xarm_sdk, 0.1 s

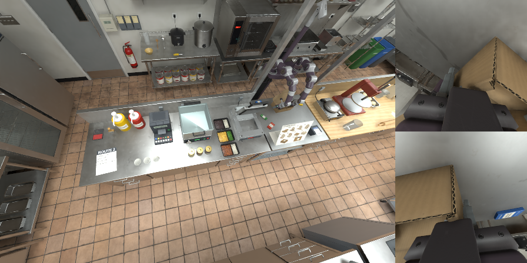R 421 -120 28, -42 -6 -91, 7 -100 3, 14. L 399 121 37, -48 9 -87, 36 -88 -30, 32. Base. Camera 1306 -1551 1540, -41 14 -90, 21 98 6
right.set_servo_cartesian([421.4, -119.8, 27.5, 178.2, 24.9, 3.3])
right.set_gripper_position(126)
left.set_servo_cartesian([399.4, 120.7, 37.1, -161.2, 23.2, 30.1])
left.set_gripper_position(289)
base.move(0.0, 0.0, 0.0)

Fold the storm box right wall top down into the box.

right.set_servo_cartesian([414.3, -120.1, 19.9, 176.5, 28.5, 3.0])
right.set_gripper_position(0)
left.set_servo_cartesian([397.6, 119.5, 23.8, -160.5, 23.9, 31.7])
left.set_gripper_position(250)
